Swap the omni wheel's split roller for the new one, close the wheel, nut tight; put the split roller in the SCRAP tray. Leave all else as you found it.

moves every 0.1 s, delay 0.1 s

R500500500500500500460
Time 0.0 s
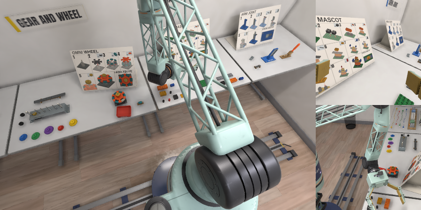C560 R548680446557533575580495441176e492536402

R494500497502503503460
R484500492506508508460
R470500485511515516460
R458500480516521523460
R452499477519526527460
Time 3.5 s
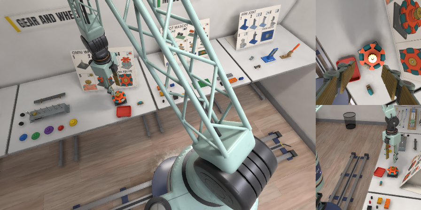C560 R432686389500600500530500595070e462493355

R499506501
R498515503
R496528506
R496536508
R496536508
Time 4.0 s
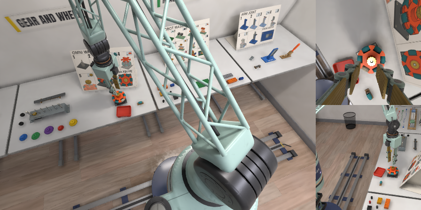C560 R431696391500600500530500595042e458501360

R497529506
R498520503
R499515502
R500510501
R500504500
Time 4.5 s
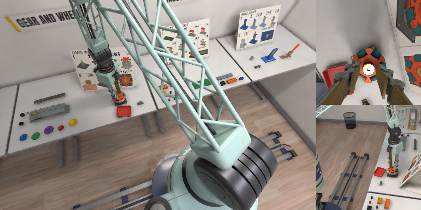C560 R430707393500600499530500595042e455510365

hold
R500500500500500500472
R500500500
hold
hold
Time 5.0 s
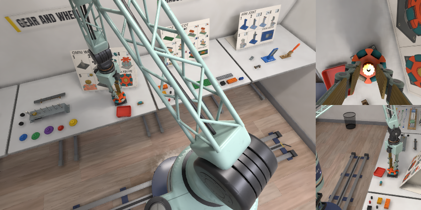C560 R430707393500600500530500595030e455510365

hold
hold
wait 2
R500500500500493500500
R500500500500484500500
R500500500500473500500
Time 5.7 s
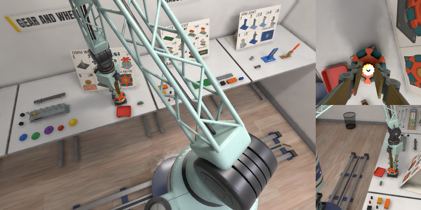C560 R430707393500600500527500596029e455510365

R500500500500465500500
R500500500500460500500
R500500500500458500500
R500500500500457500504
R500500500500457500500
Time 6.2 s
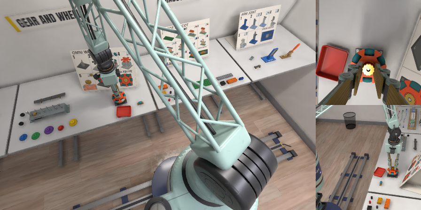C560 R430707393500600500459500591029e454510365

R500500500500457500500
R500500500500457500500
R500500500500457500500
R500500500500457500500
R500500500500456500500
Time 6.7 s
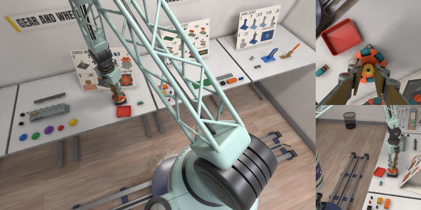C560 R430707393500600500407500536029e454510365

R500500500500456501500
R500500500500457501500
R500500500500457500500
R500500500500457500500
R500500500500457500500
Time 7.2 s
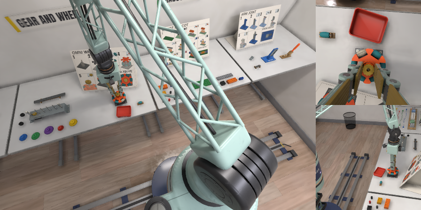C560 R430707393500600500406500467029e455510365

R500500500500457500500
R500500500500456500500
R500500500501456500500
R500500500501456500500
R500500500500457500500
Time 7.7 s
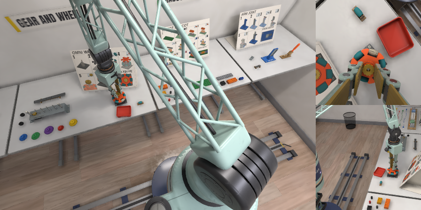C560 R430707393500600500456500410029e455510365

R500500500500457499500
R500500500500457500500
R500500500500456501500
R500500500500457501500
R500500500501457499500
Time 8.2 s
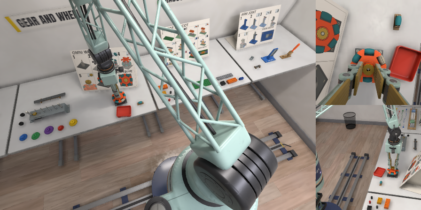C560 R429707393499600499540500408029e455510365

R501500500501457499500
R500500500500457501500
R500500500499457501500
R500500500500457499500
R500500500501457499500
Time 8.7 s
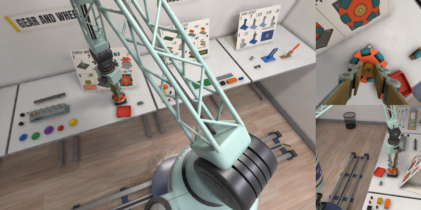C560 R430707393499600499593500463029e455510365

R500500500501456500500
R500500500499456501500
R500500500499457500500
R500500500501465500500
R500500500501482500500
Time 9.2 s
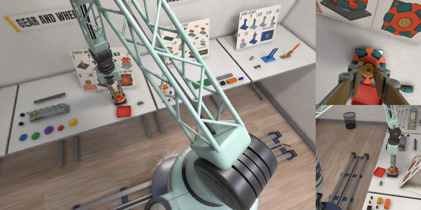C560 R430707393500600499595500533029e455510365

R500500500500495500500
hold
hold
R500500500500501500511
R500500500500505500500
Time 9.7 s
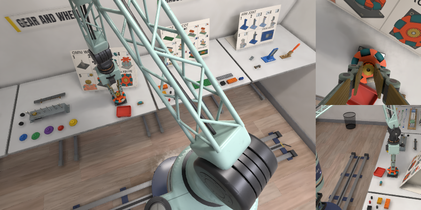C560 R430707393500600500588500548029e454510365

R500500500500519500500
R500500500500533500500
R500500500500541500500
R500500500500543500500
R500500500500543500500
